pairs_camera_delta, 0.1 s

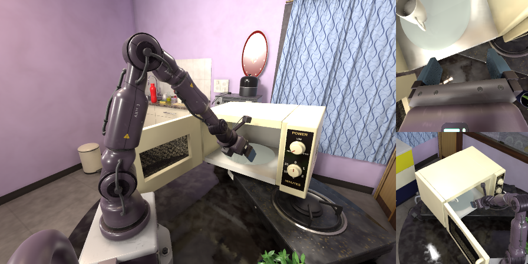R 168 79 652, 57 52 63, 63 22 -75, 94. Camera 567, 0 -94 -35

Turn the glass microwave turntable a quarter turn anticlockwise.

position x=-15 y=-6 z=-12 rotation rx=-0.5 ry=-0.6 rz=+0.3
